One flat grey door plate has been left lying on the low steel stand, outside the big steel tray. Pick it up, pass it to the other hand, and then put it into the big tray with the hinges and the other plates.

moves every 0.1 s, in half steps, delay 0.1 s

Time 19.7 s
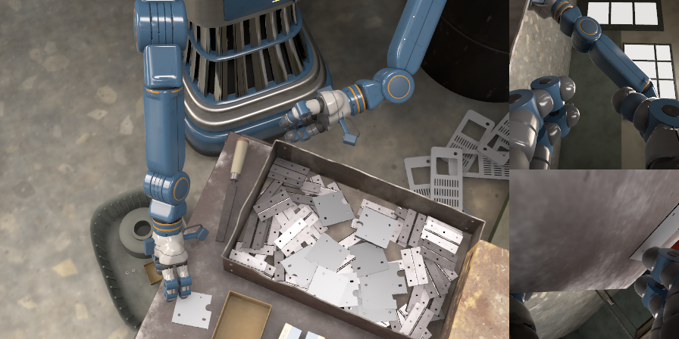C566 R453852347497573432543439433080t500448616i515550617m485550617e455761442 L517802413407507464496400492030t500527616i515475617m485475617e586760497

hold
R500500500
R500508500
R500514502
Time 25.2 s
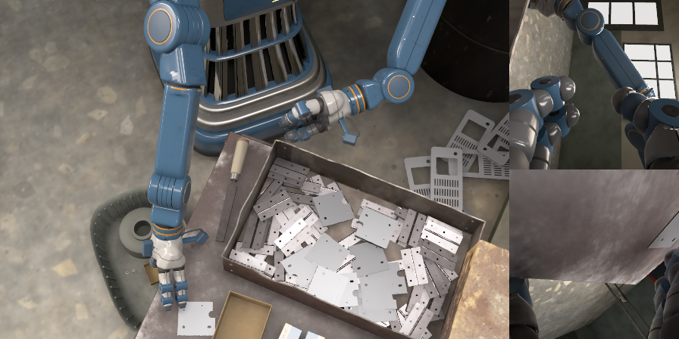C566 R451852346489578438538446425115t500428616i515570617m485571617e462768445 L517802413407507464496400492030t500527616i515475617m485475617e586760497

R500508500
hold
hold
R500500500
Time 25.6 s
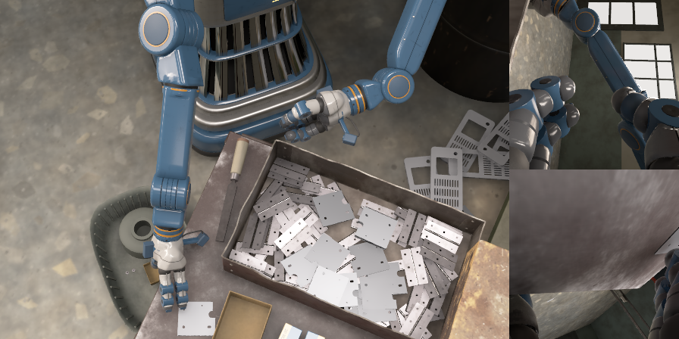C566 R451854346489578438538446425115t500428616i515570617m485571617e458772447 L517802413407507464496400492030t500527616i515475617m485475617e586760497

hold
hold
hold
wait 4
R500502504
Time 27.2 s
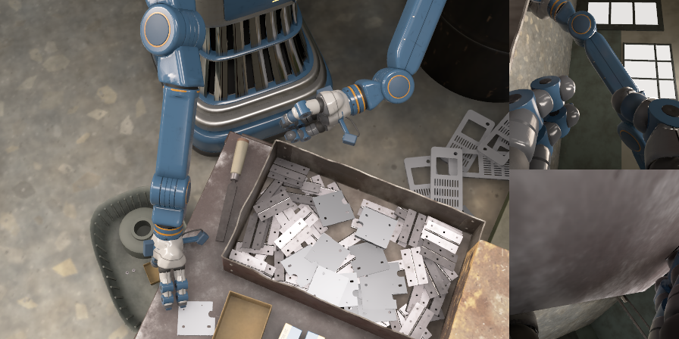C566 R451856348490578438538446425115t500428616i515572616m485571617e459772447 L517802413407507464496400492030t500527616i515475617m485475617e586760497

R497500512i501497502
R492498515
R496500516i500496503
R499500512
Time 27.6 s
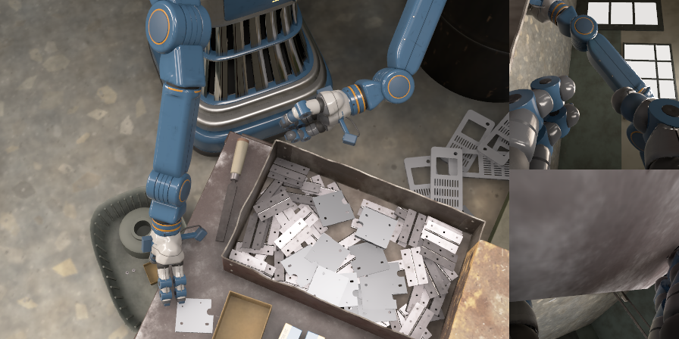C566 R450856350490578438538445425115t500428616i515573616m485571617e462767445 L517802413407506464496400492030t500527616i515475617m485475617e586760497

Ri500495502
R500500502
Ri501494502
hold
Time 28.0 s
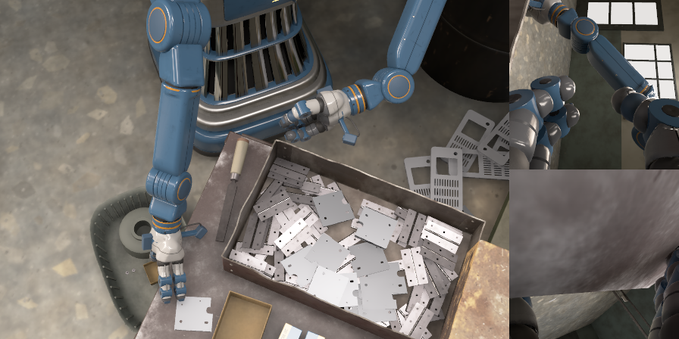C566 R450856351490578438538445425115t500428616i515572617m485571617e463764444 L517802413407506464496400492030t500527616i515475617m485475617e586760497

hold
R498494502
R498486502i502495502
R502482498
R505484494i500499500
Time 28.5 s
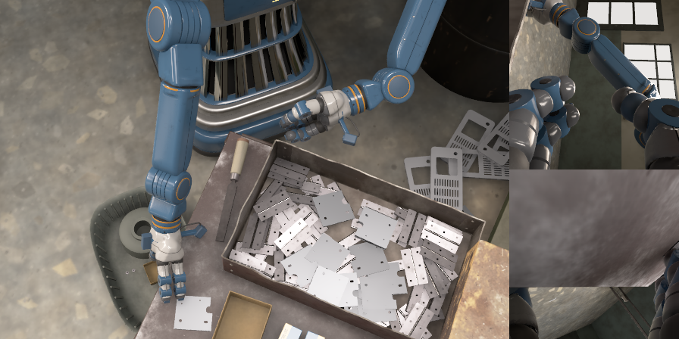C566 R450855351490578438538446425115t500428616i515569618m485571617e463762443 L517802413407507464496400492030t500527616i515475617m485475617e586760497

R503490490i499502499
R505498488i499503499
R505502490
R505508494i500502499
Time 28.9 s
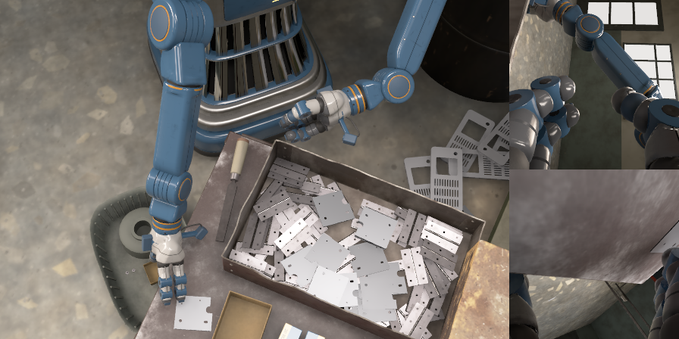C566 R451853349489578438538446425115t500428616i515568618m485571617e464764444 L517802413407507464496400492030t500527616i515475617m485475617e586760497

R502512498
R500512500
R500510500
R500508502
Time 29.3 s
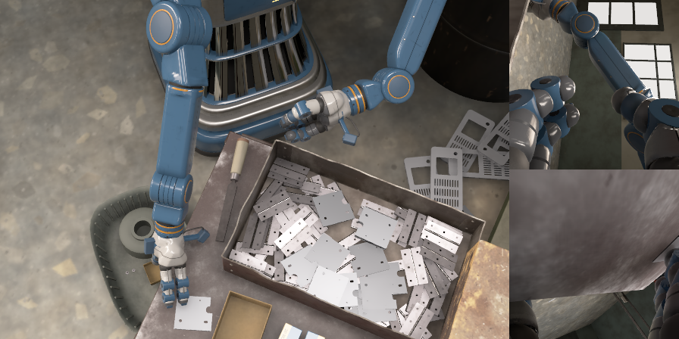C566 R451855349489578438538446425115t500428616i515570617m485571617e462769446 L517802413407507464496400492030t500527616i515475617m485475617e586760497

R500506504
R497502506i501499501
R497500510
R497500514i501497502
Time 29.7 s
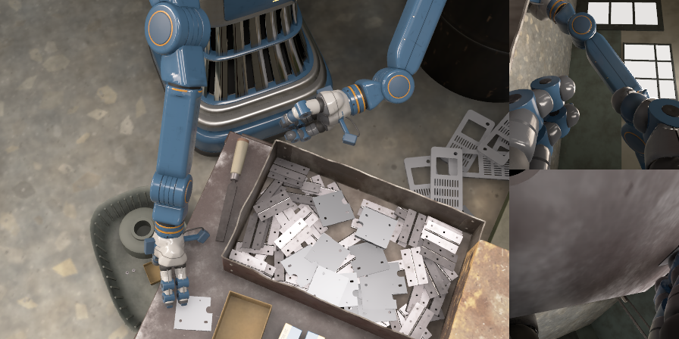C566 R451856349490578438538445425115t500428616i515573616m485571617e462770446 L517802413407507464496400492030t500527616i515475617m485475617e586760497

R492500517i501496502
R494500523i501495503
R495502530i501494503
R497502534
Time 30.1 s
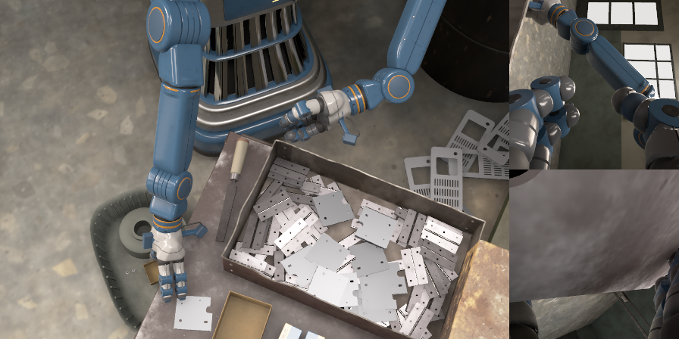C566 R450856352490578438538445425115t500428616i515573616m485571617e462762443 L517802413407506464496400492030t500527616i515475617m485475617e586760497

R498500536i501493503
R498500538e451464487
R496502540i501494502e452470493
R494502542i501494502
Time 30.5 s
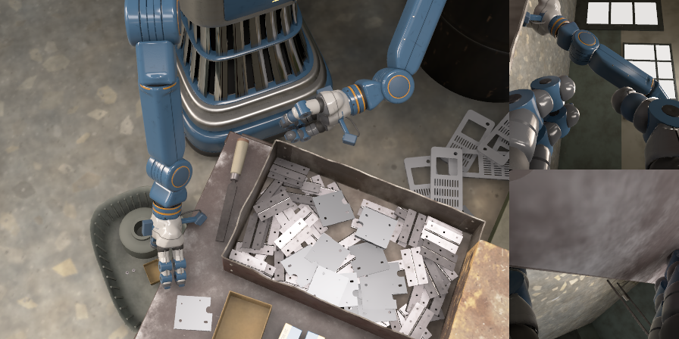C566 R450856360489577438538445425115t500428616i515571617m485571617e451752439 L517802413407506464496400492030t500527616i515475617m485475617e586760497

R494502542
R494504540
R493504535
R493504531
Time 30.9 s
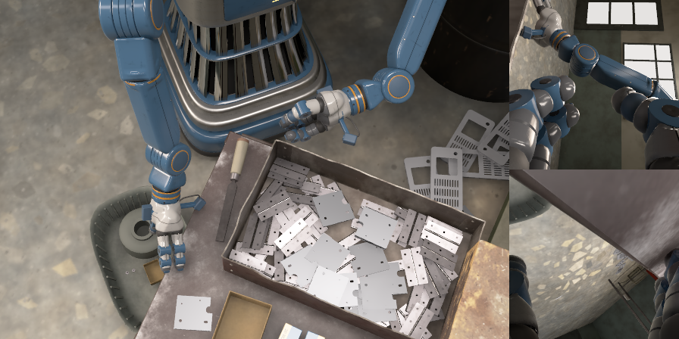C566 R449856368490577438538445426115t500428616i515570617m485571617e444747439 L517802413407506464496400492030t500527616i515475617m485475617e586760497

R496504524
R496504516
R495504510
hold
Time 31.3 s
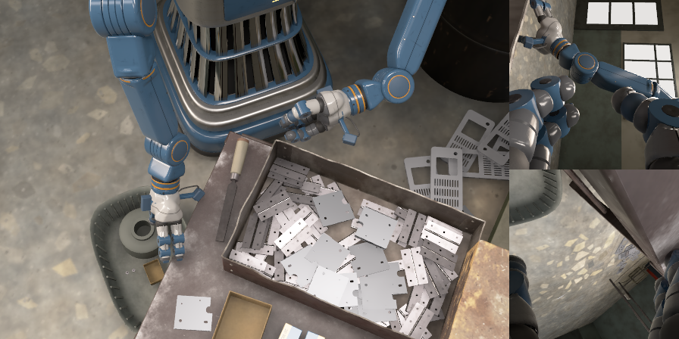C566 R448856373490577438538445426115t500428616i515570618m485571617e441744439 L517802413407506464496400492030t500527616i515475617m485475617e586760497

Ri501496502
hold
R498502504
R498492502
R498482496
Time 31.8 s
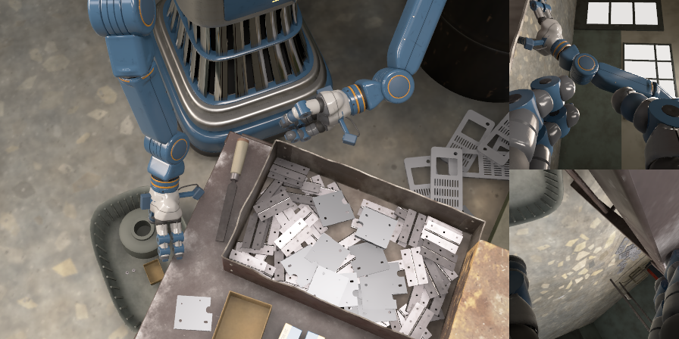C566 R448856373490578438538445425115t500428616i515570618m485571617e440744439 L517802413407507464496400492030t500527616i515475617m485475617e586760497

R500476476i501497501
R504476458i500502499
R506482442i499503498
R506490436i499504498
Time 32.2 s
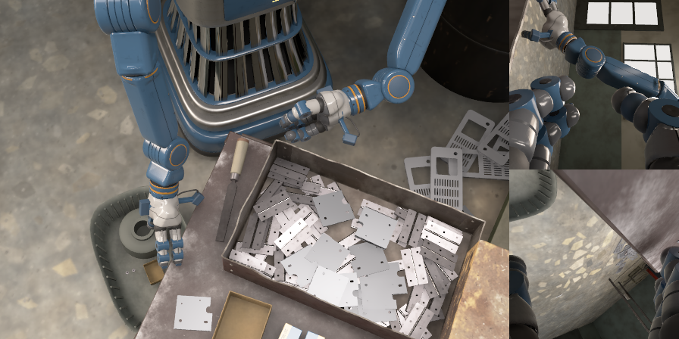C566 R448851367490578438538446425115t500428616i516567619m485571617e443742438 L517802413407507464496400492030t500527616i515475617m485475617e586760497

R506496438500500502500
R503498446
R504498454i500501500
R506500462
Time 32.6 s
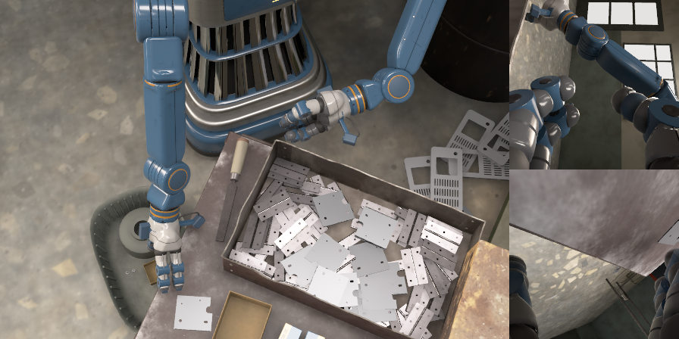C566 R449851354489578439538446425115t500428616i515570617m485571617e456750439 L517802413407507464496400492030t500527616i515475617m485475617e586760497

R509500469498500500500
R506504478
R501508488
R501510494500500500500
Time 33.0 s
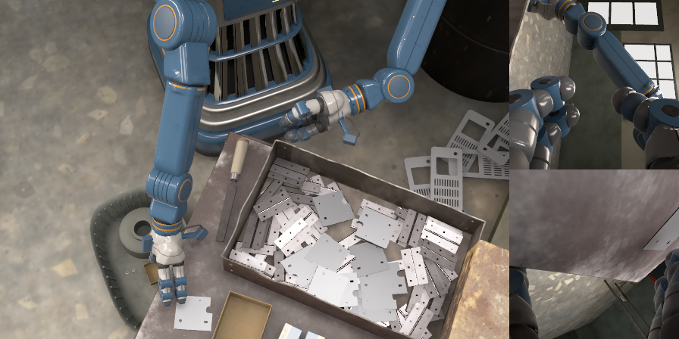C566 R451852348489578438538446425115t500428616i515571617m485571617e465763444 L517802413407507464496400492030t500527616i515475617m485475617e586760497

R498508498
R498510504
R499510506
R499512506
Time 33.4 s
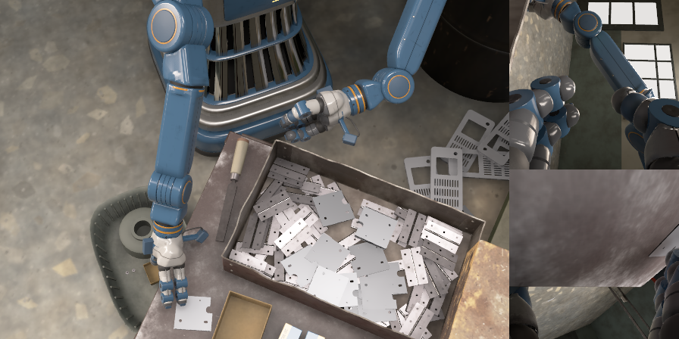C566 R451854348489578438538446425115t500428616i515571617m485571617e463768446 L517802413407507464496400492030t500527616i515475617m485475617e586760497

R497510506
R497510506
R497506506
R497504508
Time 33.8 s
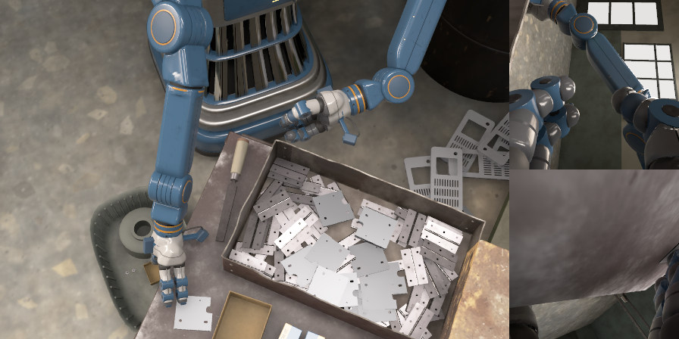C566 R451856349489578438538446425115t500428616i515573616m485571617e463769446 L517802413407506464496400492030t500527616i515475617m485475617e586760497

R497502510i501496501
R497504512i501496502
R497502512i501495502
R497502514i501494503
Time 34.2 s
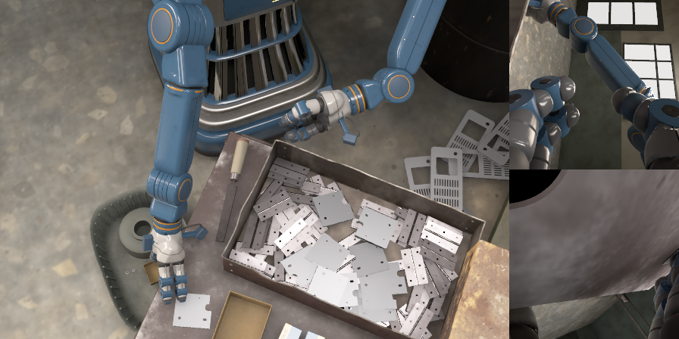C566 R450857351489578438538445425115t500428616i515574615m485571617e464767445 L517802413407506464496400492030t500527616i515475617m485475617e586760497

R497502514i501492503
R496502516i501492503
R494504518i501491504
R494504518
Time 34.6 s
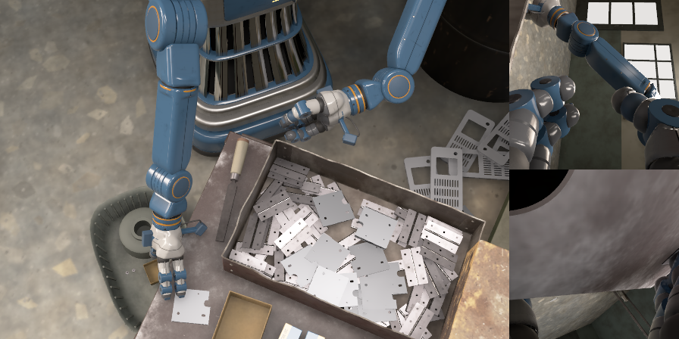C566 R450857353489578438538445425115t500428616i514573616m485571617e462761443 L517802413407506464496400492030t500527616i515475617m485475617e586760497

R497502514i502491504e469478491
Ri502490505e482490494
Ri502490505
Ri502489505
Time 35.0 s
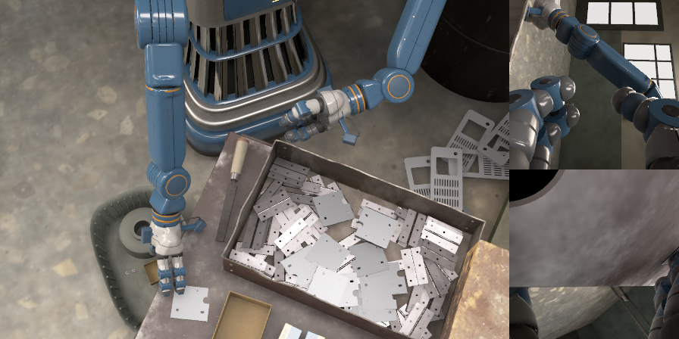C566 R450856355490577438538445425115t500428616i515573616m485571617e456757441 L517802413407506464496400492030t500527616i515475617m485475617e586760497

hold
R497504510i503489504
R497506514
R494506520
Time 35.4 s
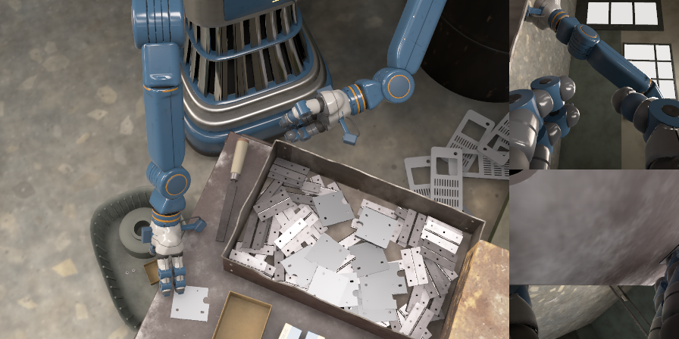C566 R450856355490577437538445426115t500428616i514572617m485571617e454757441 L517802413407506464496400492030t500527616i515475617m485475617e586760497

R496506522i503489504
R496506522
R496506524
R495506526i503489504
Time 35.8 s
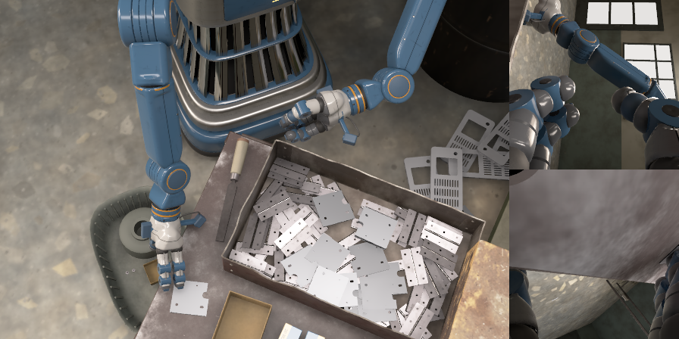C566 R449856358490577437538445426115t500428616i515571617m485571617e450754440 L517802413407506464496400492030t500527616i515475617m485475617e586760497

R496506524
R495506526i503488504
R495506526
R495506526
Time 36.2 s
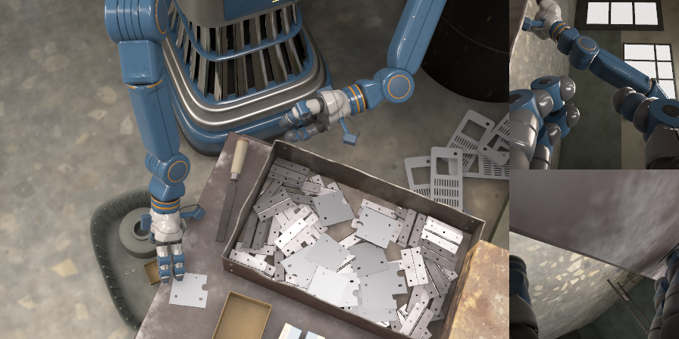C566 R449856362490577437538445426115t500428616i515571617m485571617e446751439 L517802413407506464496400492030t500527616i515475617m485475617e586760497

R495506528
R495508528
R495508528
R495508528
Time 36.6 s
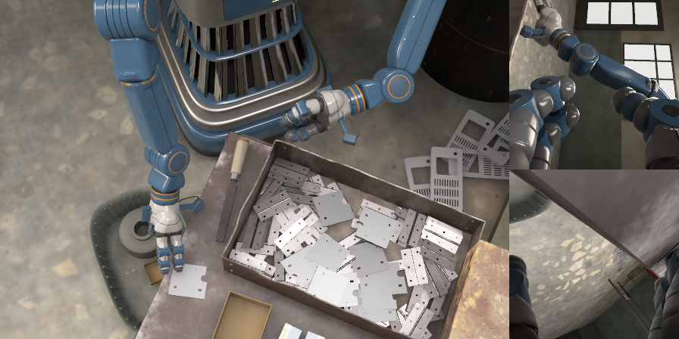C566 R448856367490577437538445426115t500428616i515570617m485571617e442748439 L517802413407506464496400492030t500527616i515475617m485475617e586760497

R495506528i503489504
R495506526
R496504522
R496504516
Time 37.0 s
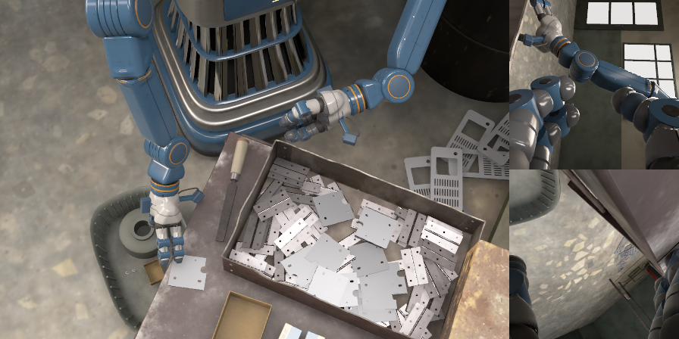C566 R448856372490577437538445426115t500428616i515570617m485571617e439746439 L517802413407506464496400492030t500527616i515475617m485475617e586760497

Ri503490504
R497506506
Ri503491503
hold
R498498504
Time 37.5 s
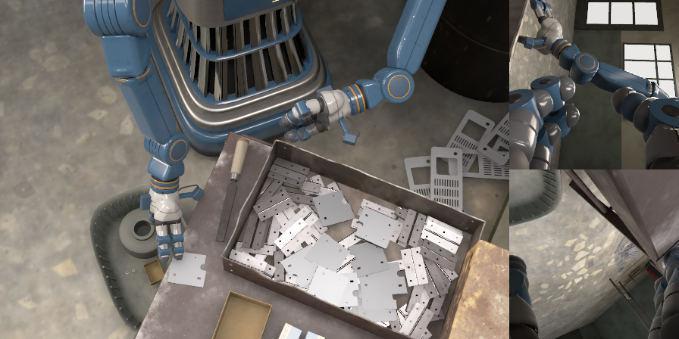C566 R448856373490577437538445426115t500428616i515569618m485571617e438745439 L517802413407506464496400492030t500527616i515475617m485475617e586760497

R496486504i502493502
R498484502502498500500t500505500i500500501m500495500
R500490496500496498500i498504498
R505496492499494494500t500505500
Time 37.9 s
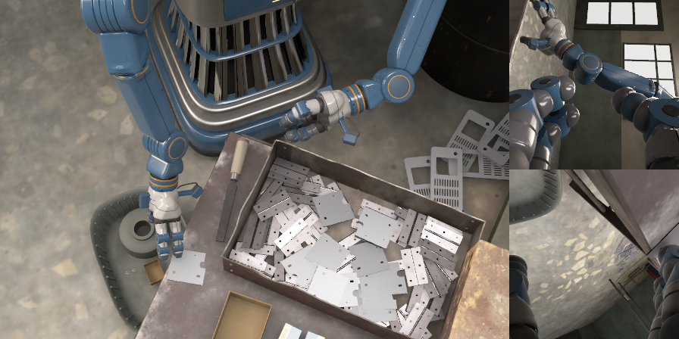C566 R448853373491578438539445426114t500430616i517566619m485568618e438742439 L517802413407506464496400492030t500527616i515475617m485475617e586760497

R507496489497490492500t500504499m500496499
R509494489495488491500t500505500i500501499m500496500
R509494489495490489500t500505500m500496500
R509496487497490490500t500505500i500503498m500495500
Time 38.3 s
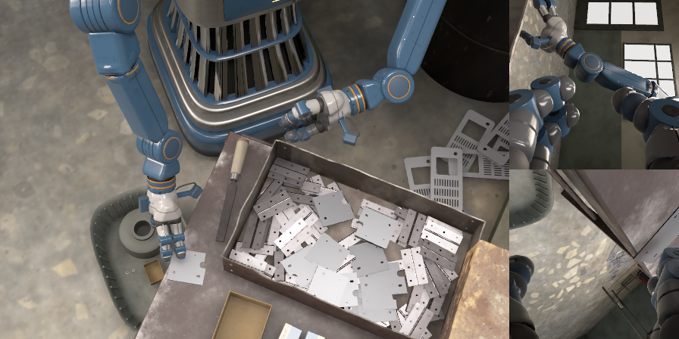C566 R450852371500577436540441430106t500436616i515567619m485563617e433743440 L517802413407507464496400492030t500527616i515475617m485475617e586760497

R507498487497490490500t500505500
R509498489495488489500t500505500m500495500
R509500489495488489500t500505500m500495500
R509500487495490489500t500505500m500495500
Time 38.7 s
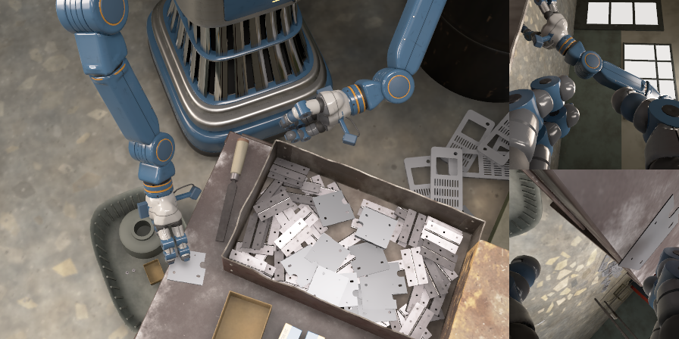C566 R452852368511574434541436435098t500442616i515567620m485558617e427747441 L517802413407507464496400492030t500527616i515475617m485475617e586760497

R509498489497490490500t500505500m500495500
R509498489497488490500t500505500m500495500
R509498487495488489500t500505500m500495500
R509500487495490489500t500505500m500495500
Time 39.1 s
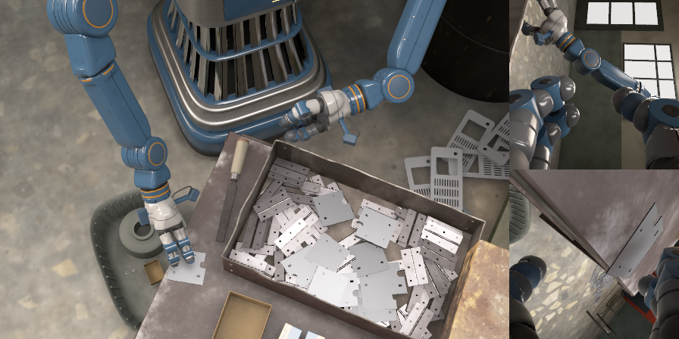C566 R454852365522571434541431440090t500447616i515567620m485553617e421752444 L517802413407507464496400492030t500527616i515475617m485475617e586760497

R509500489495490489500t500505500m500495500
R509498489495488489500t500505500m500495500
R509498489495488489500t500505500m500495500
R509498489497490490500t500505500m500495500
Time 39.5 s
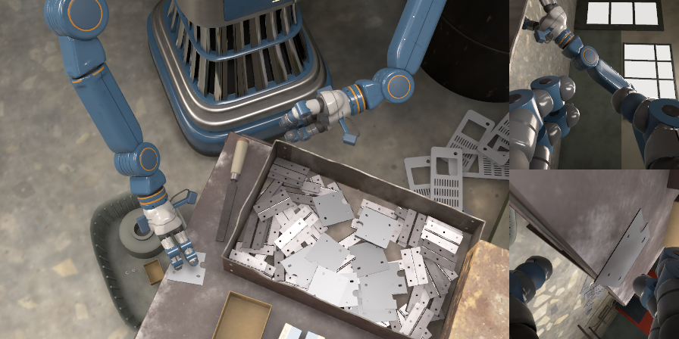C566 R456852362533567434540426446082t500452616i515567620m485548617e415760448 L517802413407507464496400492030t500527616i515475617m485475617e586760497

R509500489497490490500t500505500m500495500
R509498487495490489500t500505500m500495500
R509500487495490489500t500505500i500503498m500495500
R507500489495490491500t500505500i500503498m500495500
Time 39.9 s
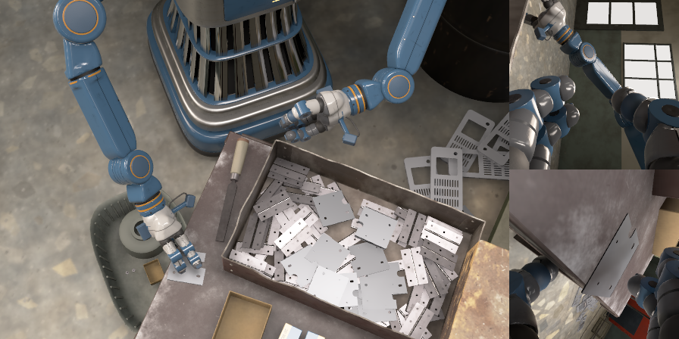C566 R458852359543563435539422451075t500458616i515567619m485543617e414771453 L517802413407507464496400492030t500527616i515475617m485475617e586760497

R505502492497492492500t500505500i500503498m500495500
R505502494499494494500m500495500
R504504496498496496500t500503499i500500499m500498499
R504502496498496496500t500510497i500492501m500492498
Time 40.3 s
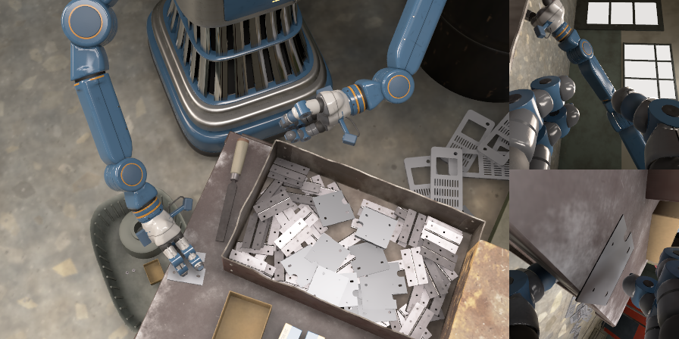C566 R459853358550559436537419454067t500462616i515567620m485538617e417778456 L517802413407507464496400492030t500527616i515475617m485475617e586760497

R502502498t500501500i500498498m500498500
Rt500499501i500494497
R500500500i500497496
Ri500495498
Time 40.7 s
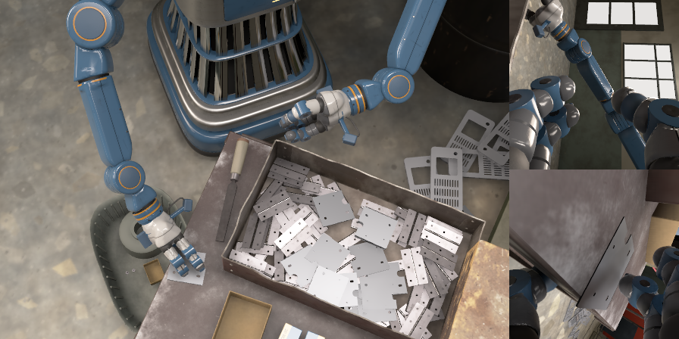C566 R460853357551558437537419455060t500465616i515560619m485535617e420780456 L517802413407507464496400492030t500527616i515475617m485475617e586760497

Ri500492499
Rt500499500i500490499
Ri500489500
Ri500489500
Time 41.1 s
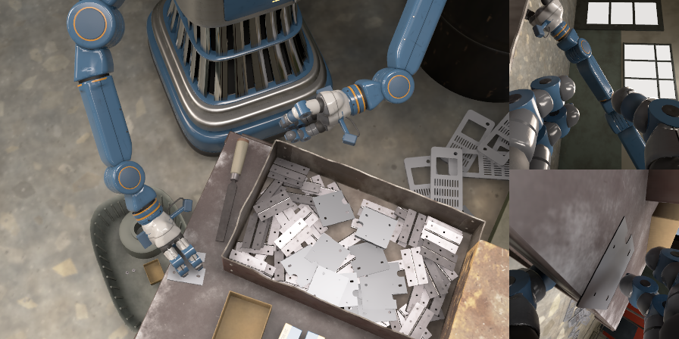C566 R460853357551558437537418455057t500463616i515552617m485535617e420781456 L517802413407507464496400492030t500527616i515475617m485475617e586760497

Ri500488500
Ri500488500
Rt500501500i500496500m500499500
Rt500500499i500499500m500501500
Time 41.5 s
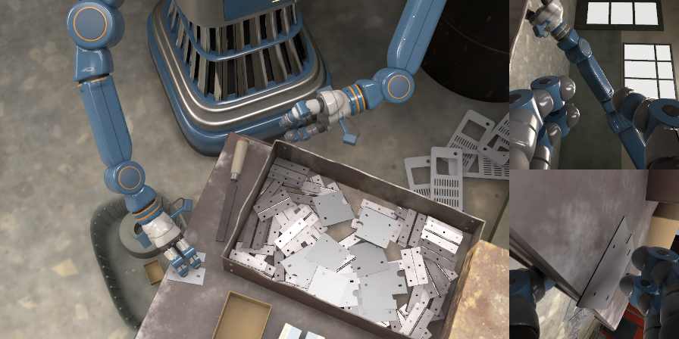C566 R460853357551558437537418455052t500463616i515540618m485535617e420781456 L517802413407507464496400492030t500527616i515475617m485475617e586760497

Rt500500499i500497500m500501500
Rt500499500
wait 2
R500504500
R500510500
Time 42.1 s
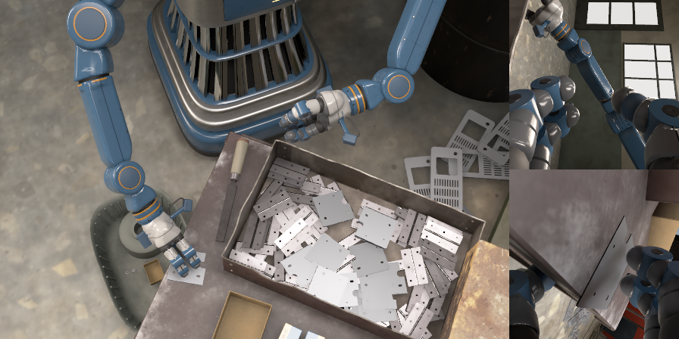C566 R460853357551558437537418455051t500462616i515537618m485536617e420781456 L517802413407507464496400492030t500527616i515475617m485475617e586760497

R500512500t500501500m500499500
R498510502
R496506504m500499500
R494504503i500498500
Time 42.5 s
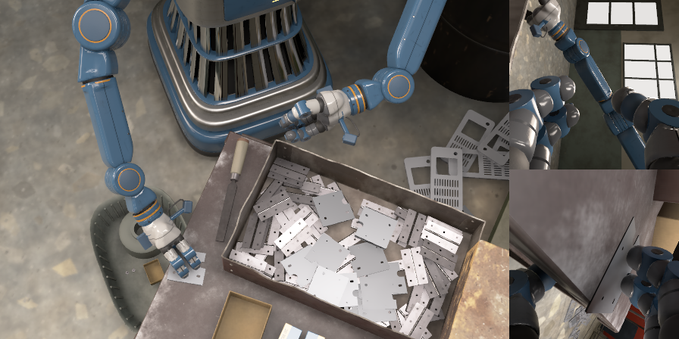C566 R459855357551558437536418455051t500463616i515537618m485537617e422782456 L517802413407506464496400492030t500527616i515475617m485475617e586760497

R489504505i500497499
R485502507m500497500
R483502506i500496499
R483504506m500496500
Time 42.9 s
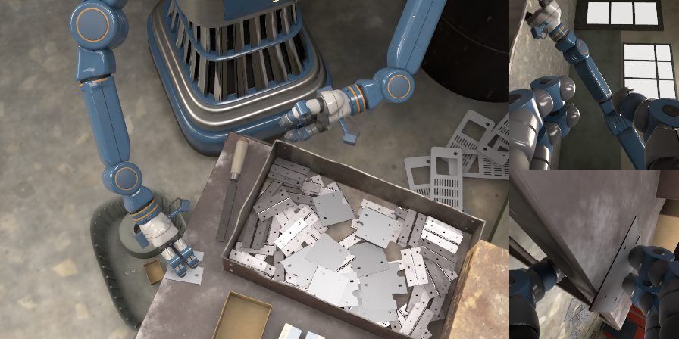C566 R458855358552558436536418455052t500463616i515538618m485538618e421782457 L517802413407506464496400492030t500527616i515475617m485475617e586760497

R481504508500500500500i499496499
R481502508i499495499m499495499
R485502507
R487504505
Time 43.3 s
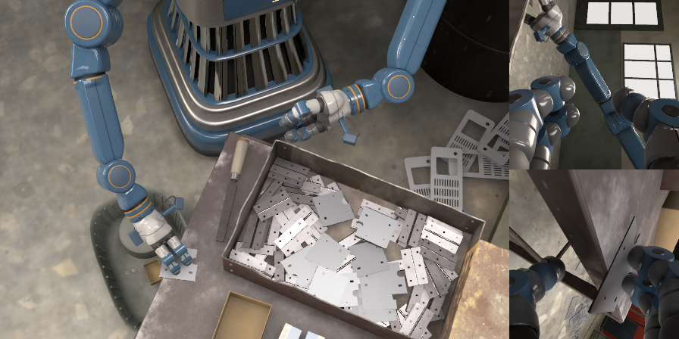C566 R454855359552557436536418456051t500463616i515537617m485537618e418783458 L517802413407506464496400492030t500527616i515475617m485475617e586760497

Rm499495499
hold
Ri499495500
hold
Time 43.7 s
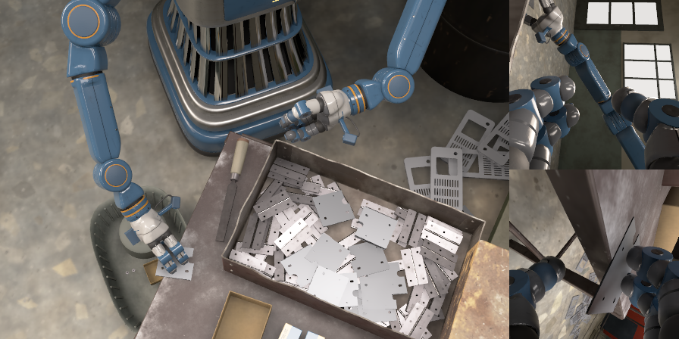C566 R453855360552557436536418456050t500463616i515536617m485536618e417783459 L517802413407506464496400492030t500527616i515475617m485475617e586760497

R498502502
R498492502
R498484502i500496499
R496480504
R493482507t500503500i501496500m501497500
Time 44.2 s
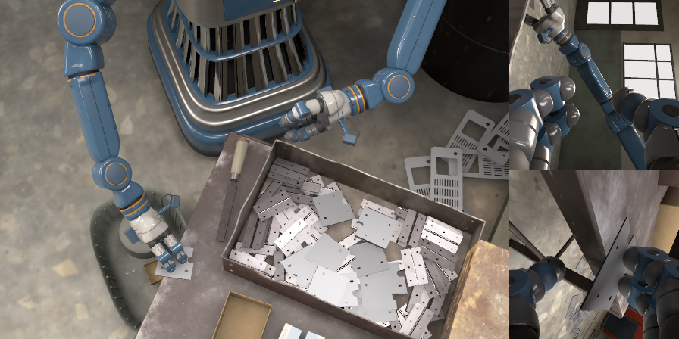C566 R453853360552557436536418456047t500463616i515533617m484533617e414781459 L517802413407507464496400492030t500527616i515475617m485475617e586760497

R491484507t500509500i501492500m501493500
R493488505t500512500i500489501m501489501
Rt500512500i500488500m500489500
R500498502t500512500i500492500m500489500
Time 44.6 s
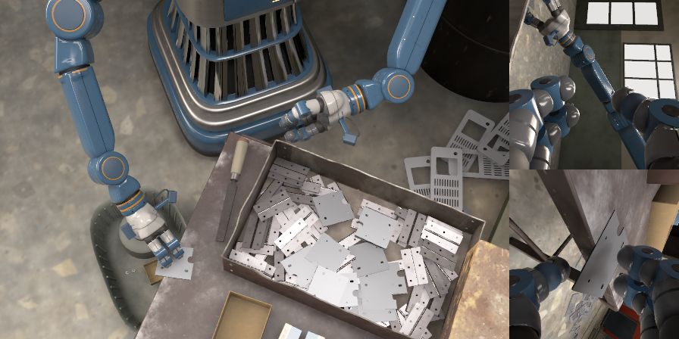C566 R451850361551558436536418455036t500469616i515527617m485528617e410778460 L517802413407506464496400492030t500527616i515475617m485475617e586760497

Rt500503499i500497499m500498499
Rt500502500i500497500m500498500
Rt500505500i500495500m500495500
Rt500505500m500495500
